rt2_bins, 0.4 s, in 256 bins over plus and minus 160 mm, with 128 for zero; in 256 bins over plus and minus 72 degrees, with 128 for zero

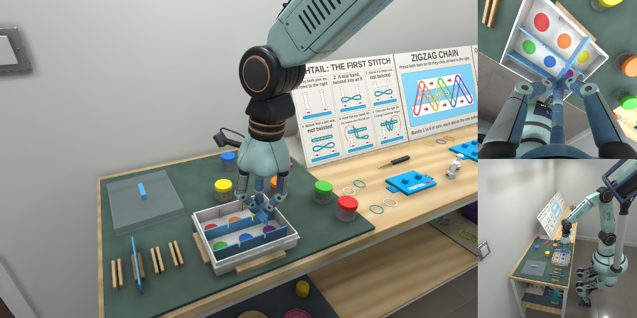R 323 132 94, 1 4 -100, 11 -99 -4, 0, tips 0 -9 147, 6 5 145, -5 4 146. Base. Camera -40 334 440, 79 -35 -51, -41 -91 0

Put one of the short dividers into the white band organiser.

0 127 124 119 128 128 120 255 128 128 128 128 128 128 128 128 128 128 128 128
